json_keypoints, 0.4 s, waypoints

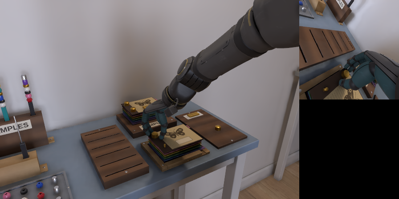R 496 -37 58, 0 0 -100, 96 28 0, 28, tips 11 18 105, 20 58 105, 5 58 105. Base. Camera 48 268 399, 77 -50 -40, -55 -84 -2
{"arm": {"points": [495.6, -36.8, 178.3, 472.8, -43.7, 58.3, 518.6, -30.3, 58.3], "thumb": [11.3, 17.9, 104.5], "index": [20.1, 58.1, 105.2], "middle": [5.4, 58.3, 105.3]}, "base": [0.0, 0.0, 0.000]}

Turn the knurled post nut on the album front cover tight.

{"arm": {"points": [496.2, -36.9, 179.6, 484.2, -56.9, 59.7, 508.7, -18.1, 59.5], "thumb": [12.3, 19.9, 104.5], "index": [20.2, 58.3, 104.9], "middle": [5.6, 58.4, 105.3]}, "base": [0.2, -0.6, 0.000]}
